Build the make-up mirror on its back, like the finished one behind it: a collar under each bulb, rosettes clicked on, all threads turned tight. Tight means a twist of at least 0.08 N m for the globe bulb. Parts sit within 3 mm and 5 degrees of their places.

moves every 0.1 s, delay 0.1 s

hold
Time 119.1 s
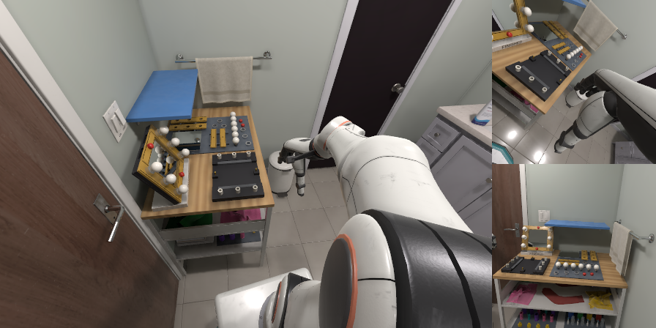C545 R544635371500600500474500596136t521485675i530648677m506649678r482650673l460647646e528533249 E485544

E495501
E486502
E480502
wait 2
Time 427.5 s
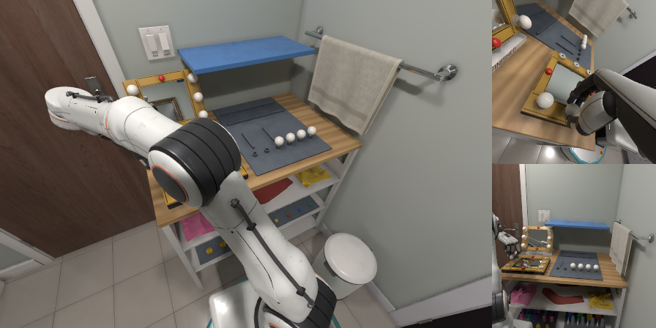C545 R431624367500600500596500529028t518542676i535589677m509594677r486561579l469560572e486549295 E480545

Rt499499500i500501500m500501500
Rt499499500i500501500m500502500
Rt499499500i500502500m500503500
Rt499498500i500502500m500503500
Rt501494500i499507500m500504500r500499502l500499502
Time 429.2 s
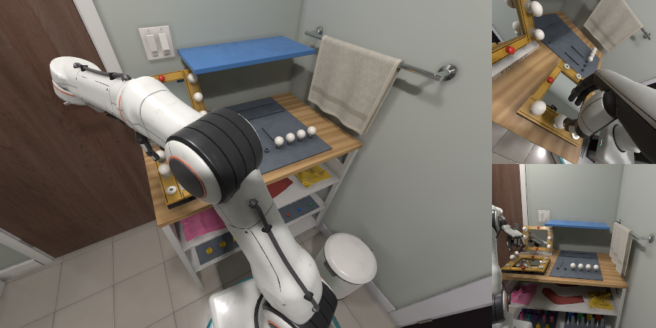C545 R437611372497600491587507549046t521533676i534600678m509600678r486557593l470556584e494544294 E480545

R527489519495482503500
R529490519496483503500
R531491520496483503500
R532493520496482502500
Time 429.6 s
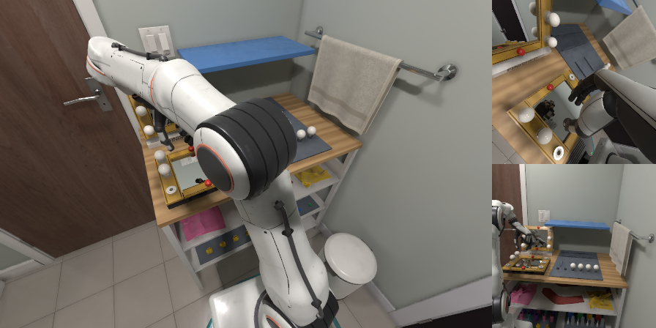C545 R450606381497598480567517572046t521533676i534600678m509600678r486557593l469555585e506539292 E480545

R532493519497482502500
R533494519498482503500
R534495518498482504500
R534496517498483503500
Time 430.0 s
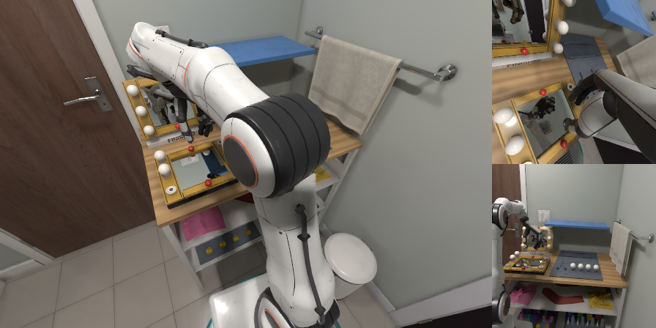C545 R462604388500597474547523585046t521533676i534600678m509600678r486557593l469555585e512537291 E480545

R534496517499483503500
R534498516499482503500
R535499516499482503500
R535499515500482504500
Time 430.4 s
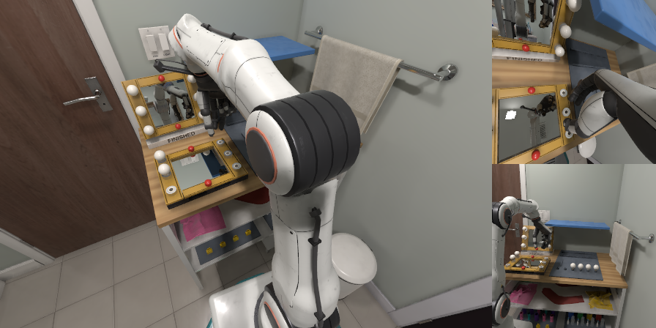C545 R478603397503596471517528594046t521533676i534600678m509600678r486557593l469555585e520536290 E480545

R536500514501482504500
R535501512501482503500
R535502512501482503500
R535503511502483504500
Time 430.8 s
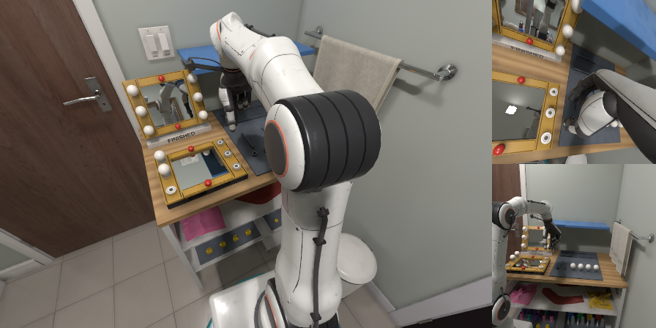C545 R492603403506596472492529595046t521533676i534600678m509600678r486557593l469555585e523535290 E480545

R534504510502483504500
R533504509503484504500
R533505509503484503500
R532506507503484503500
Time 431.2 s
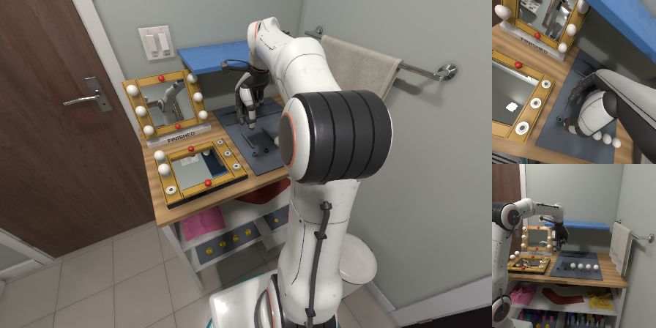C545 R507605408508597476465525590046t521533676i534600678m509601678r486557593l469555585e527536292 E480545

R531507506504484504500
R531508506504484504500
R530509505504484504500
R529510505505485504500
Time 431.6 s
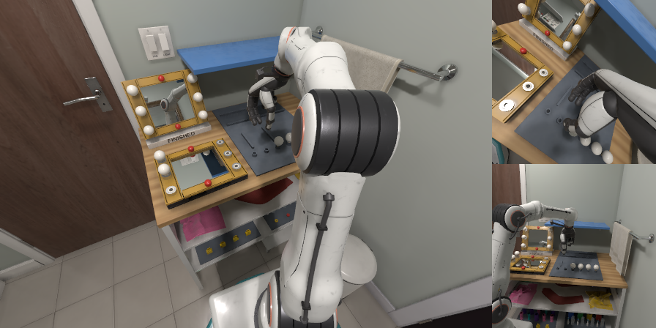C545 R522609412508598484440517578046t521533676i534600678m509601678r486557593l469555585e533537297 E480545

R528512503505484504500
R526513502505484504500
R522514502505486504500
R516512501505488504500
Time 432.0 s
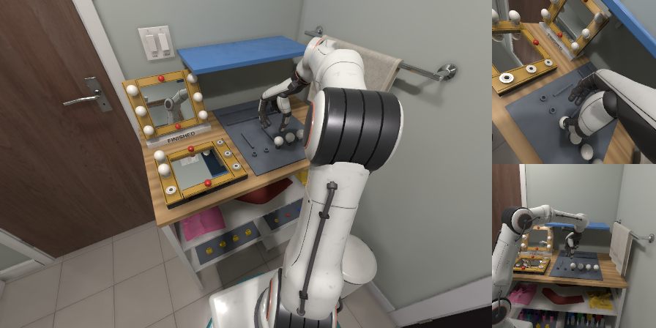C545 R533614414504600494422507562046t521533676i534600678m509600678r486557593l469555585e538540302 E480545

R511510500504490503500
R507508499502493502500
R503505499501496501500
R502503499501497500500
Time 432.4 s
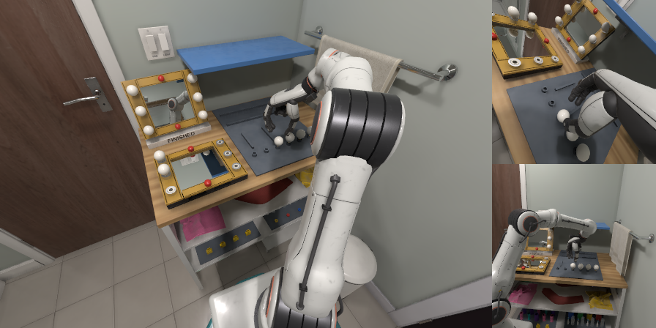C545 R537619415500600499415501552046t521533676i534600678m509601678r486557593l469555585e540541304 E480545

hold
hold
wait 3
R499499499
R498499499
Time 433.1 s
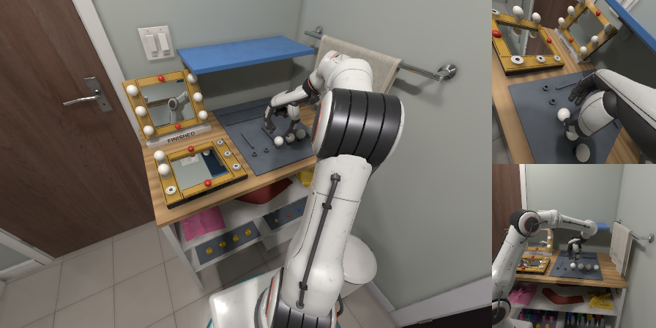C545 R538620415500600500413500550046t521533676i534600678m509601678r486557593l469555585e541542305 E480545

hold
hold
hold
R500511498
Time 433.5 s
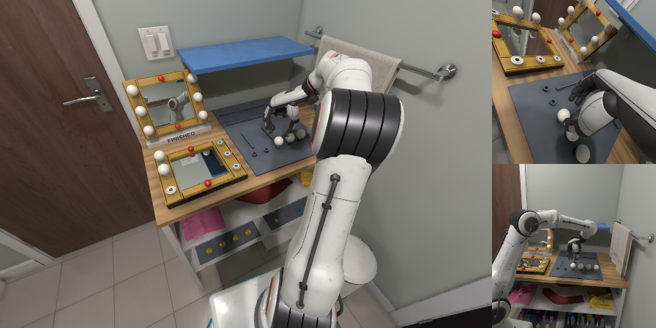C545 R537620415500600500413500550046t521533676i534600678m509601678r486557593l469555585e541542305 E480545

R500521498
R500522499
R500515499
R501512499
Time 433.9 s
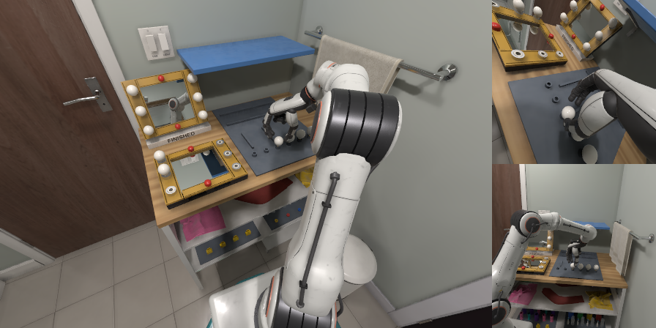C545 R537628415500600500413500550046t521533676i534600678m509601678r486557593l469555585e541542306 E480545

R500509499
R500505499
hold
hold
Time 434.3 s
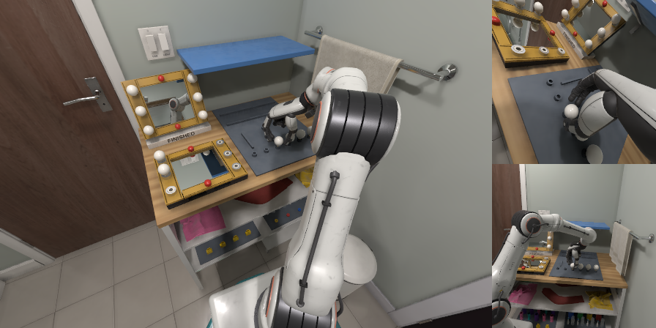C545 R537631415500600500413500550046t521533676i534600678m509600678r486557593l469555585e541543307 E480545

Rt501502500i500498500m500498500
Rt501507500i500493500m500492500
Rt500511500i500489500m500489500
Rt500510500i499490500m500490500
Rt500501500i499501500m500500499
Rt501506498i499502499m500499498r500500497l501501497
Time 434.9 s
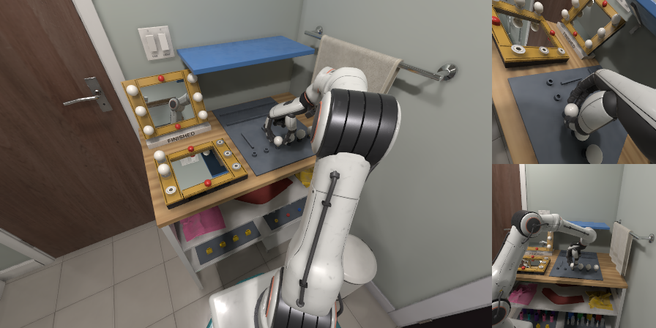C545 R537631415500600500413500550032t521539677i534591678m509593679r486557593l469555585e541542307 E480545

Rt501512496i499499498m500496497r500500496l501501496
Ri499496499r500500496
R500498499t500512497i500494499m500492498r500500496l501501496
R499492499r500500496
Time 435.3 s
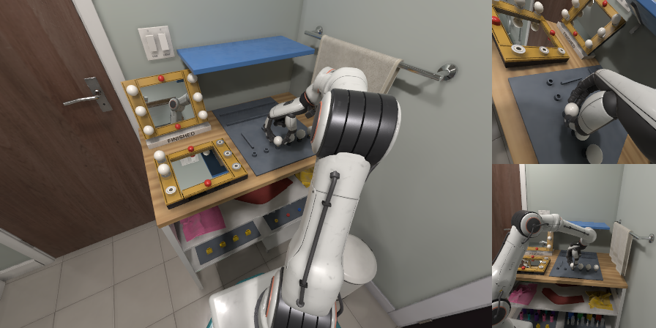C545 R538631415500600500413500550031t522541676i533593677m509594677r486557589l470556581e541542307 E480545

R499486499t499506499i500496500m500494499r500501496l501501497
R499485498500499500500t499507499r500501496l500501497
R498487498500498500500i499497499r500501496l500501497
R495489496500496500500r499501496l500501497
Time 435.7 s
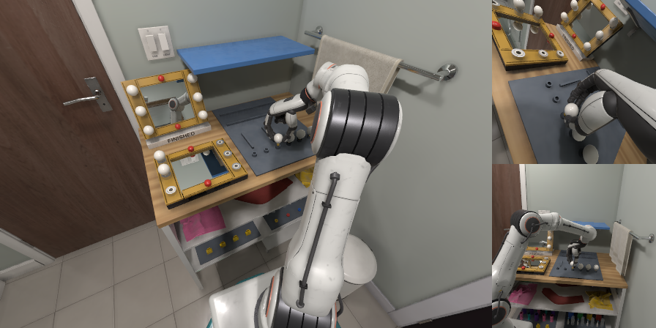C545 R537626415500600500413500549031t522540676i534592678m509593678r486558584l470558576e541542306 E480545

R492490494501494500500
R485490491500491500500i500498500r499501498l500501498
R477489487500488499500r500502498
R467490481500485499500t500509498
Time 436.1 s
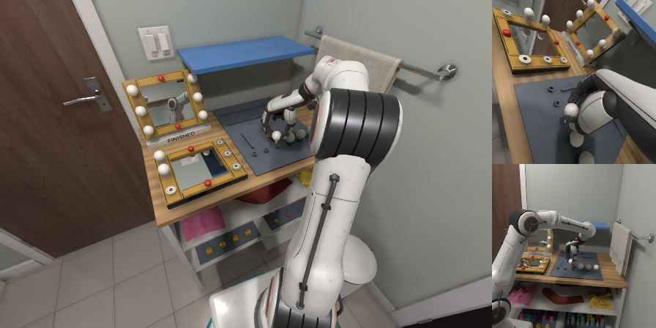C545 R532622412501600501408500539031t522540676i533592678m509593678r486559581l469559573e539541304 E480545

R460490477499483500500t500511498i499496499m499494498r500502499l500500499
R457491475498482500500t500512497
R456492474498481500500i499495498m500493497
R455493473499481500500t500514496i500493498m500491497
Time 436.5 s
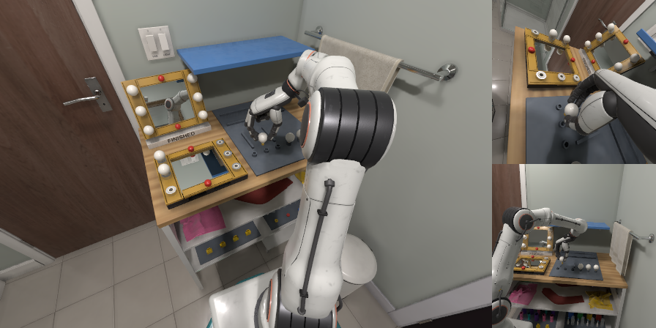C545 R515618402502600501401502514031t522541676i533592678m508593678r486561580l469559572e533539301 E480545

R454494473498482501500
R454493472498482501500
R455494472498481501500
R455494471498481501500
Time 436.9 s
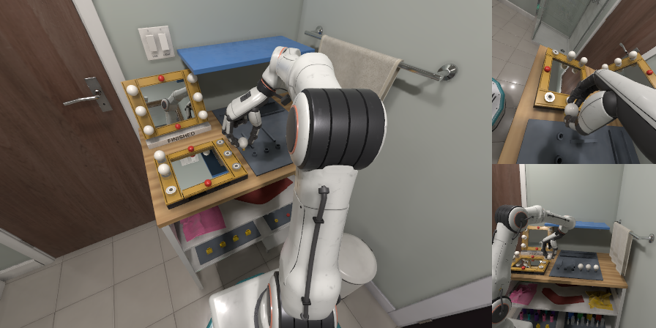C545 R498616392502600500401502489030t522540676i534591677m509593678r486561579l469559572e529538298 E480545

R456495471499482501500
R456495471499482501500
R457495470498482501500
R456495469498482501500
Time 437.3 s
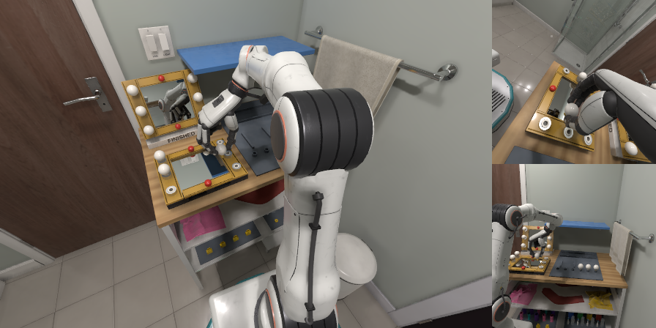C545 R476613378502600500409502459030t522540676i534591677m509593678r486561579l469559572e523537296 E480545

R457495470499482501500
R457495470499482502500
R458496469499481502500
R461498469499482501500
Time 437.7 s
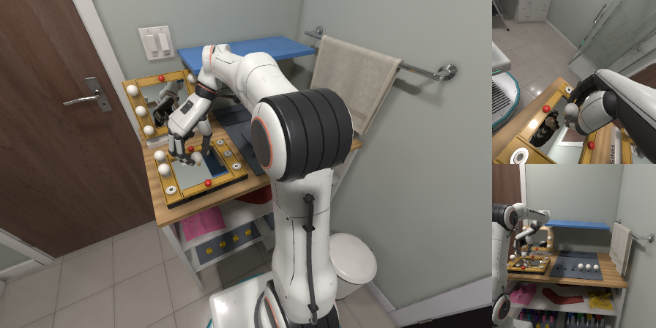C545 R459612367501600500422501438030t522540676i534591677m509593678r486561580l469559572e518538296 E480545

R463500471499483501500
R467503474499484502500
R474505479499485502500
R483506486499489501500
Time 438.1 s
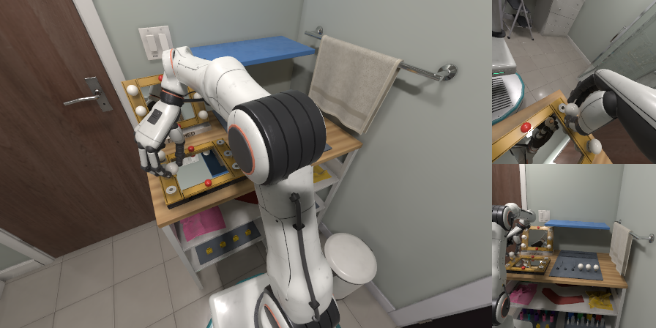C545 R441612353500600500444500417030t522540676i534591677m509593678r486561580l469559572e510540297 E480545

R490506491500492501500
R495505495500495501500
R498503497500497500500
R500501498
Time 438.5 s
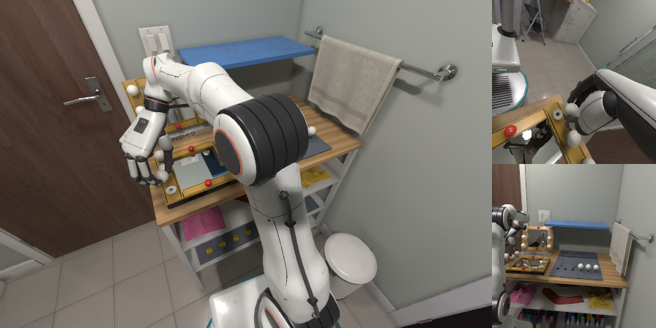C545 R437615350500600500453500412030t522540676i534591677m509593678r486561580l469559572e507541298 E480545

R501500499499499501500
hold
R501499500500500500500
hold
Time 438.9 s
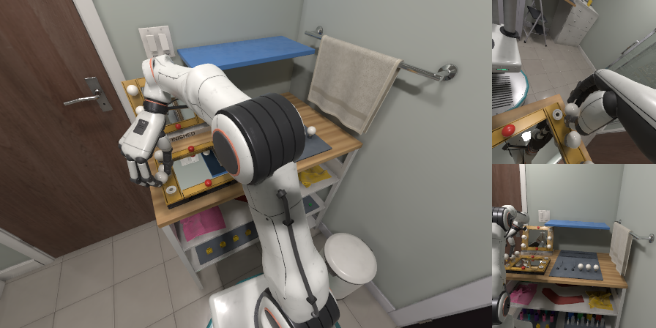C545 R436616349500600499455499411030t522540676i534591677m509593678r486561580l469559572e507541298 E480545

hold
hold
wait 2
R503499500
hold
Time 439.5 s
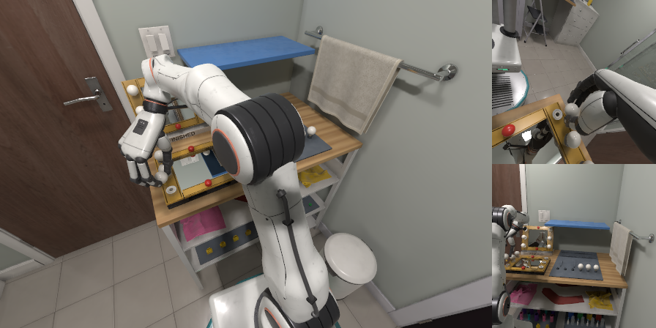C545 R437616350500600500455500411030t522540676i534591677m509593678r486561580l469559572e507541298 E480545

hold
hold
R506501499
R510503499498500500500
R510504499497500501500
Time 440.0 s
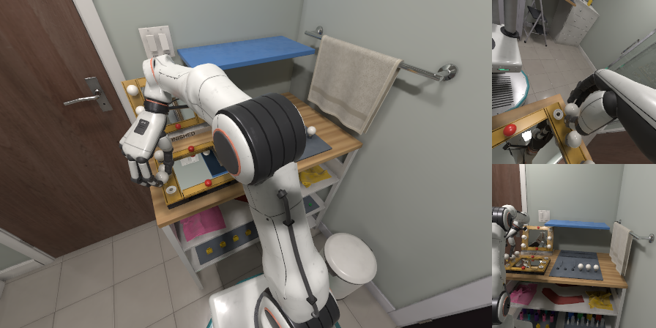C545 R438616349500600499455499411030t522540676i534591677m509593678r486561580l469559572e508541298 E480545

R508505500
R506505499498500500500
R504506499497500500500
R502505500
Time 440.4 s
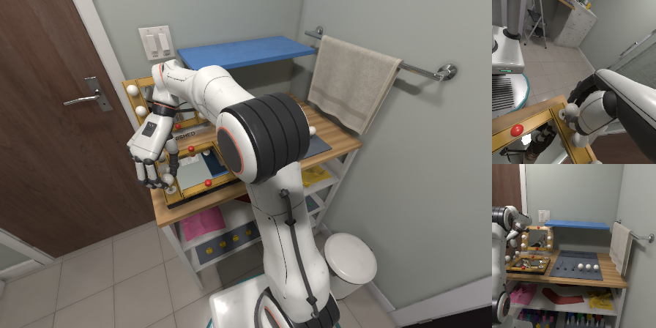C545 R441619349499600495455496411030t522540676i534591677m509593678r486561580l469559572e508541299 E480545

R501503500
R501502499
R502502499
R501502499
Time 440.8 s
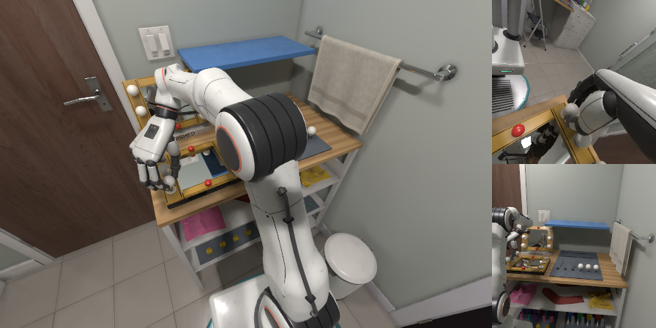C545 R441621349499600494455495411030t522540676i534591677m509593678r486561580l469559572e508541300 E480545

R501503499
R502504500
R502503500
hold
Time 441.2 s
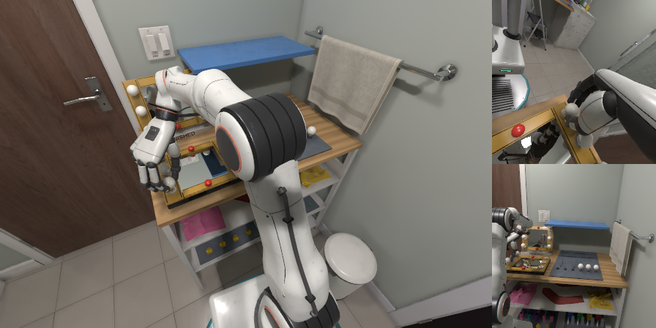C545 R441622349499600494455494411030t521541676i534591677m509593678r486561580l469559572e508542300 E480545

R502500500
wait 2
R502500500501508500500
R502500500501516500500
R503500500500518500500
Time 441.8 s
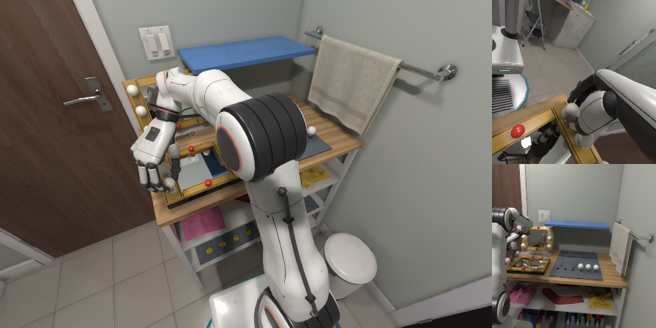C545 R441622349499600494451495413030t521541676i534591677m509593678r486561580l469559572e509541299 E480545

R502500500500518500500
R502500500501519500500
R503500500501519500500
R503500500501518500500
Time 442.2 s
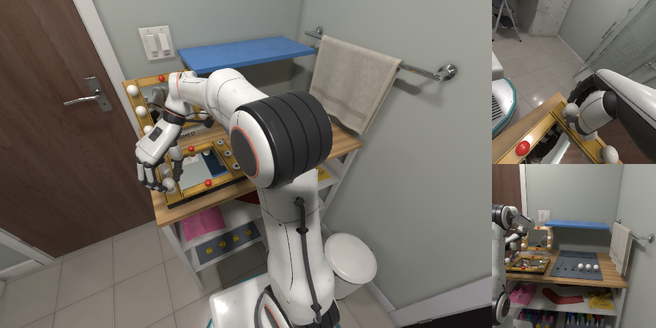C545 R441623349498600494426495433030t521541676i534591677m509593678r486561580l469559572e515537292 E480545

R502501500501518501500
R502501500501518501500
R503500500501518500500
R503500500501519500500
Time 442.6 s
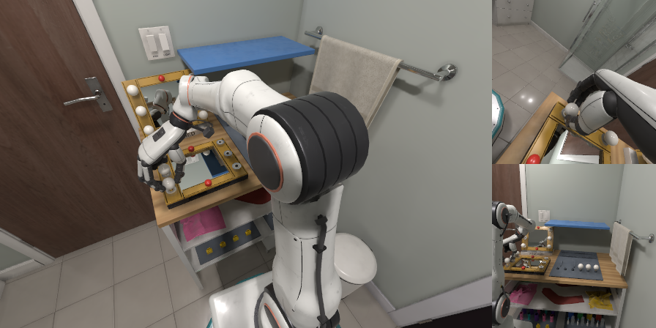C545 R441623349496600495411494455030t522541676i534591677m509593678r486561580l469559572e520534284 E480545

R502501500501518500500t501510498i498496499m500493498
R502500500501511500500t500503499i499499499m500498499
Rt500499500i500501500m500501500
R502501501i501501500m500501500
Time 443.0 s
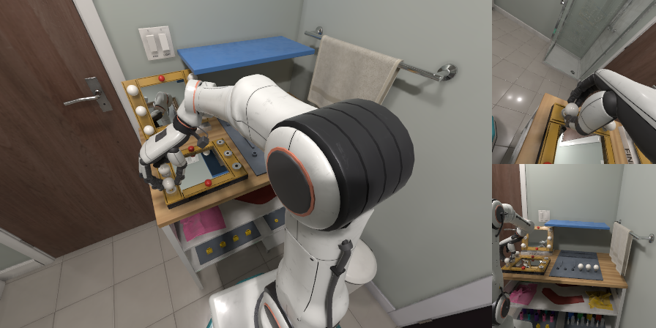C545 R441622349495600496403494474031t522540676i534592677m509594678r486561580l469559572e523533278 E480545

Rt500498500i501501500m500501500
Rt500497500i500502500m500502500
Rt500494500i500506500m500506500r500499502l500499502
Rt500494500i499508500m500507499r500500505
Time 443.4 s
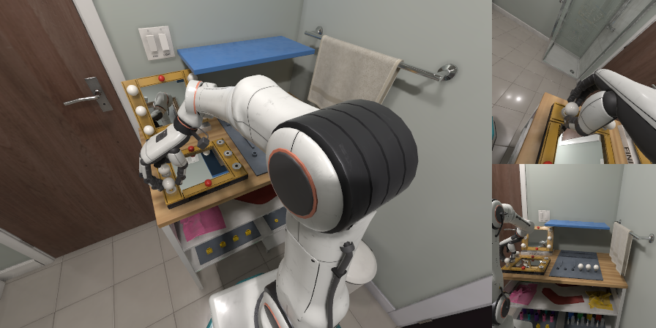C545 R441623349495600497404495474037t522538676i535595677m509597678r486561580l469559572e523533278 E480545

Rt500495501m500504500r500498505l501497507
Ri499502500r500497509l501499504
Rl501498508
R500498498502500498500r500499507
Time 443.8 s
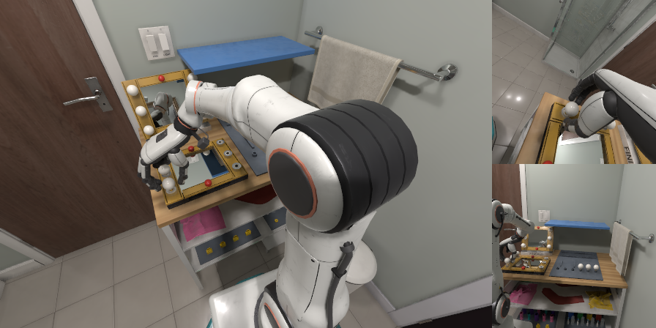C545 R441623349495600497404495474049t522532677i534602677m509602678r486558586l469556578e523533278 E480545

R499498498503500497500r500500503l501499505
R499498498502500497500r500500502
R499498498501500498500r500500501
hold
